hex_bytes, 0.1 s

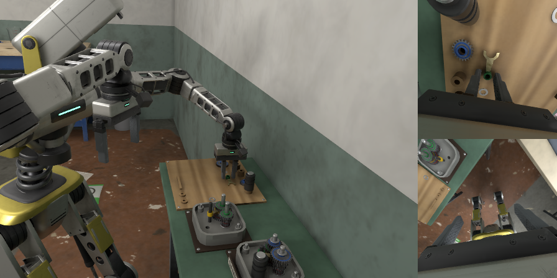R -189 333 690, 0 100 0, -37 0 -93, 110. L 105 605 1056, 0 100 0, -98 0 -18, 28. Base. Camera 621, 2 40 92, 100 -5 0

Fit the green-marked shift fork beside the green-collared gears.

8008008008008008000007FD7FC809800800800FFF800800800
